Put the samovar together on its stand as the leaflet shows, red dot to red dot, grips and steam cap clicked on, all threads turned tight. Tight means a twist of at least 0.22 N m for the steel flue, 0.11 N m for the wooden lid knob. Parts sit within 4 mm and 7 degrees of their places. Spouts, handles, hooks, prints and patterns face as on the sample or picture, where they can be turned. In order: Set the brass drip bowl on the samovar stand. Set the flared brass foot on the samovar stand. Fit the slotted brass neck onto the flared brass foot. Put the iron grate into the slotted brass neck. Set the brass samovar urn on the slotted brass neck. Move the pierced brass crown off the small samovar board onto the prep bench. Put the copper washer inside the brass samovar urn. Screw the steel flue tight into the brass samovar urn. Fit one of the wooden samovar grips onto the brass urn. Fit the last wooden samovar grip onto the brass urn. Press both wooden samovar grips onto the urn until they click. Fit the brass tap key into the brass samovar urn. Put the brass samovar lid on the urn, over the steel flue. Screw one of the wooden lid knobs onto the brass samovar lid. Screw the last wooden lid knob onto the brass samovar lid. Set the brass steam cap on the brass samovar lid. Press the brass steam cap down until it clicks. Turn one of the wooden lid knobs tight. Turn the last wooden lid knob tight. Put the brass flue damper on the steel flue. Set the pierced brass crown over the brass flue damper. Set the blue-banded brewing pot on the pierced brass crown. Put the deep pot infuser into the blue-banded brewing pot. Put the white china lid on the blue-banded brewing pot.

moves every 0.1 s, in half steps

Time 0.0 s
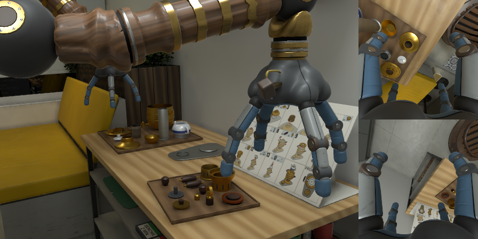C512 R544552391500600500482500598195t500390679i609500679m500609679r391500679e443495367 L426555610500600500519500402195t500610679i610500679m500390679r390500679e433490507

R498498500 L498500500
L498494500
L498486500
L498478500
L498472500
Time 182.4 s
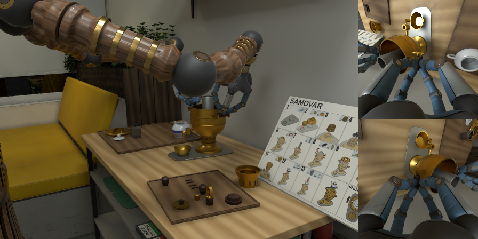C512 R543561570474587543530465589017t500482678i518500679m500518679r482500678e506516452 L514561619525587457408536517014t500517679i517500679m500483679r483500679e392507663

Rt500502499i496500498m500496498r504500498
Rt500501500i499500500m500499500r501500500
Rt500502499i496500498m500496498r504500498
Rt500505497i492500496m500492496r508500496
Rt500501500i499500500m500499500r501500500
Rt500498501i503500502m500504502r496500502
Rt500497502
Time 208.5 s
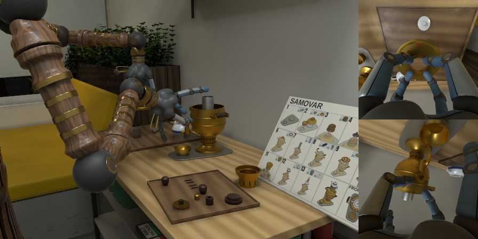C512 R505570581568548556464455582038t500471678i635500666m500529678r364500665e444574446 L452563651500600500406500533042t500530676i532501677m500468676r467501677e352483678

R502448467492496500500i510500492r491500493 L576464441e596484496
R506470437480492503500m500501500 L576464441
R511496415472488505500i503500498 L578462440
R510520405466484506500i502500498r498500499e545464432 L578464440
R511528401463482507500 L576464441
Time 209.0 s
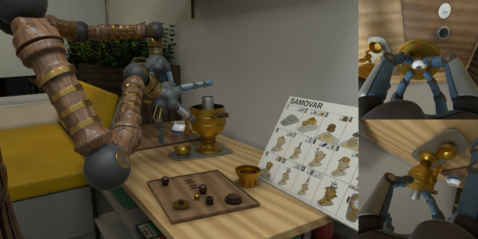C512 R507566562560562550456473586039t500471679i645500658m500530679r354500657e454568435 L476553633500600500406500533042t500530676i532501677m500468676r467501677e378479675

R512530403459478510500 L574464441500498500500e591480474
R512530405457476510500 L576462441
R512530403458474512500r498500498 L578462440
R512532403458470514500 L576464441
R514532402459468516500i500500501 L574464441e586478455
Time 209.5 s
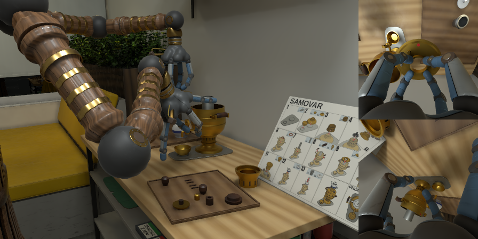C512 R509575535542584535436500577040t500471679i646500657m500530679r356500659e468552415 L498543617499600500405499532042t500530676i532501677m500468676r467501677e403475665

R512530403461468517500 L574464441e583476452
R512530403463466519500i500500501 L575466443e578484449
R512532405464466521500 L575470443e581488442
R512530405468468522500e523438458 L575476443e578488438
R512532405472468521500i501500499e513448460 L568490447e568498439
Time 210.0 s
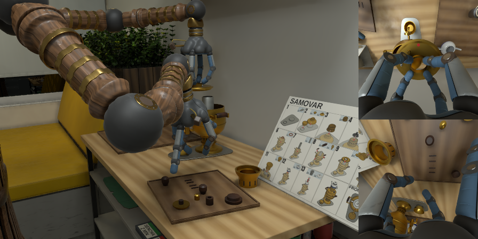C512 R511583511520597517416508554040t500471679i644500659m500530679r356500659e475533399 L517536602499600500405499532042t500530676i532501677m500468676r467501677e425469650

R511532407476470520500 L557504456e557506445
R509528416479474517500 L542518469e539514458
R508524428483480514500i502500498 L524530482e526520471
R505524443488484511500 L509530494e513520485
R502526456492488508500 L501522498e504516493
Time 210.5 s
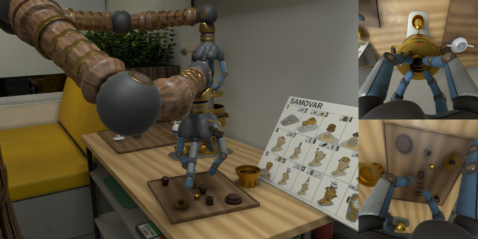C512 R514593488502600502405501530040t500471679i644500660m500530679r356500659e475522390 L529542594499600500405499532042t500530676i532501677m500468676r467501677e435472640

R501524471495494505500i503500497 L498510500500498498500e505506495
R498520484 L496502501
R498510492
hold
L496498501
hold
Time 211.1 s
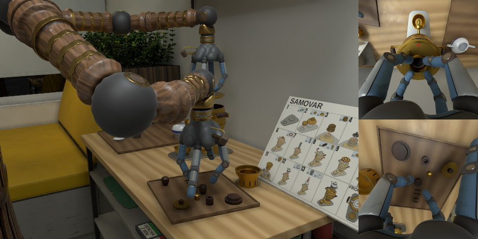C512 R514597484500600501404500529040t500471679i644500660m500530679r356500659e474523388 L529544594500600500405500532042t500530676i532501677m500468676r467501677e435473640

hold
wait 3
R497498505 L497496503
hold
hold
hold
